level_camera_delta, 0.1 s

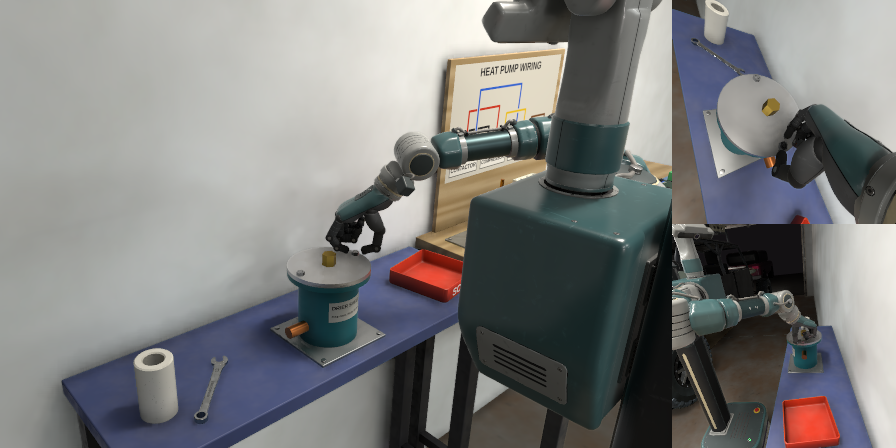R 48 477 1023, 1 100 -1, -99 1 10, 11, tips 17 29 107, 18 65 108, 6 44 74, -10 41 65, -22 39 60. Camera 1407, 1 38 93, 100 -2 0

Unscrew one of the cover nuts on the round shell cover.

R500500500500544500499t500500500i500500499m500500500r500500500l501500500
